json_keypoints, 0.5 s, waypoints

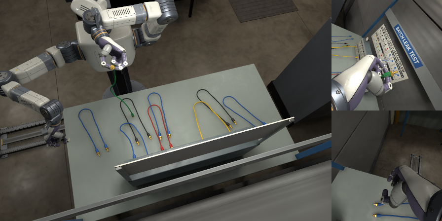R 571 -319 216, 47 34 -81, -5 -91 -41, 14, tips 17 26 106, 17 68 108, 6 44 74, -10 40 66, -21 39 59. L 481 14 611, 94 -33 -10, -30 -93 22, 3, tips 18 -33 106, 19 -57 109, 6 -46 63, -10 -43 55, -22 -42 50. Base. Camera 981 57 1350, -37 13 -92, 27 96 2
{"right": {"points": [514.3, -359.4, 313.3, 572.1, -303.4, 222.6, 570.3, -334.8, 208.6], "thumb": [17.3, 26.3, 106.3], "index": [17.1, 68.1, 107.5], "middle": [6.1, 43.5, 73.9], "ring": [-9.9, 40.3, 66.3], "little": [-21.0, 39.5, 59.5]}, "left": {"points": [368.4, 53.3, 623.1, 477.6, 3.1, 613.2, 484.5, 24.4, 608.2], "thumb": [17.6, -33.2, 106.4], "index": [18.6, -56.7, 108.9], "middle": [6.4, -45.6, 62.8], "ring": [-10.3, -43.0, 55.4], "little": [-21.8, -41.7, 50.2]}, "base": [0.0, 0.0, 0.000]}

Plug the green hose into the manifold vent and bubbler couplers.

{"right": {"points": [514.5, -359.3, 313.2, 572.2, -303.0, 222.7, 570.5, -334.3, 208.6], "thumb": [17.3, 25.4, 105.9], "index": [17.0, 67.8, 107.4], "middle": [5.8, 43.8, 73.7], "ring": [-10.0, 40.4, 66.3], "little": [-21.1, 39.5, 59.3]}, "left": {"points": [368.5, 53.0, 653.8, 478.1, 4.2, 643.6, 484.1, 22.8, 639.2], "thumb": [19.6, -51.4, 95.0], "index": [23.6, -33.3, 90.6], "middle": [6.5, -44.7, 62.7], "ring": [-10.6, -42.9, 55.8], "little": [-21.3, -41.6, 50.9]}, "base": [0.0, 0.4, 0.000]}
